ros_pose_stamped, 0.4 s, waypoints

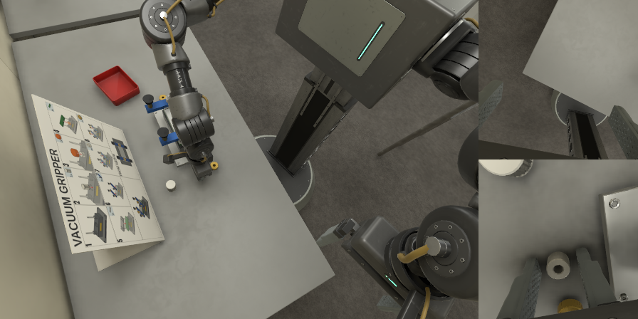R 504 -76 13, 0 0 -100, -27 -96 0, 38. L 533 342 434, 0 0 -100, 0 -100 0, 110. Base. Camera 714 206 840, -38 -25 -89, -73 67 12
right_pose: {position: {x: 0.5036, y: -0.0765, z: 0.0132}, orientation: {x: 0.991, y: -0.137, z: 0.000, w: 0.001}}
right_gripper: {position: 0.0378}
left_pose: {position: {x: 0.5326, y: 0.3423, z: 0.4339}, orientation: {x: 1.000, y: 0.000, z: 0.000, w: 0.000}}
left_gripper: {position: 0.1100}
base: {forward: 0.0000, left: 0.0000, turn_left: 0.000}

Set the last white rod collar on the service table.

right_pose: {position: {x: 0.5033, y: -0.0766, z: 0.0374}, orientation: {x: 0.991, y: -0.136, z: 0.000, w: 0.001}}
left_pose: {position: {x: 0.5326, y: 0.3421, z: 0.4341}, orientation: {x: 1.000, y: 0.000, z: 0.000, w: 0.000}}
